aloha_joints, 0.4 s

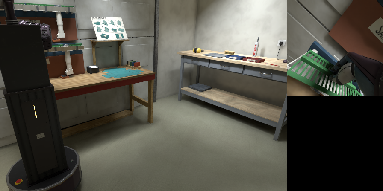R joints 104 19 -93 55 74 -65 41, 700 -92 1127, 9 0 -100, 100 0 9, 3, tips 11 29 105, 19 43 106, 4 46 105, -8 36 47, -18 35 42. Torso joints 675. Base. Camera -1421 98 1301, 74 -57 -36, -61 -80 1
[1.809, 0.330, -1.630, 0.967, 1.288, -1.132, 0.713, 0.03, 0.011, 0.029, 0.105, 0.019, 0.043, 0.106, 0.004, 0.046, 0.105, -0.008, 0.036, 0.047, -0.018, 0.035, 0.042, 0.675, 0.000, 0.000, 0.000]

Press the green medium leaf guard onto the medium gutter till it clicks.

[1.806, 0.331, -1.630, 0.969, 1.283, -1.129, 0.717, 0.00, 0.017, 0.050, 0.097, 0.018, 0.035, 0.102, 0.005, 0.039, 0.101, -0.008, 0.035, 0.048, -0.018, 0.035, 0.042, 0.675, 0.000, 0.000, 0.000]
